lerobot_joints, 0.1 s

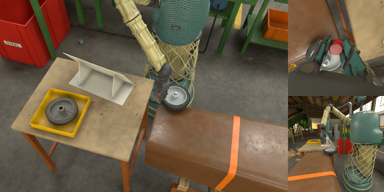R joints 129 11 36 112 122 42 -71, 647 -8 127, 0 -1 -100, -66 -75 1, 35. Torso joints 661. Base. Camera 1569 56 1400, -57 -10 -82, -22 98 3
{"j1.pos": 128.5, "j2.pos": 11.0, "j3.pos": 36.2, "j4.pos": 112.3, "j5.pos": 122.4, "j6.pos": 41.8, "j7.pos": -71.4, "grip.pos": 31, "t1.pos": 660.7, "forward.pos": 0.0, "left.pos": 0.0, "turn_left.pos": 0.0}

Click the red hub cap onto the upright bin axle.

{"j1.pos": 129.3, "j2.pos": 7.0, "j3.pos": 38.2, "j4.pos": 114.8, "j5.pos": 122.0, "j6.pos": 40.0, "j7.pos": -70.5, "grip.pos": 22, "t1.pos": 661.1, "forward.pos": 0.2, "left.pos": 0.0, "turn_left.pos": 0.0}
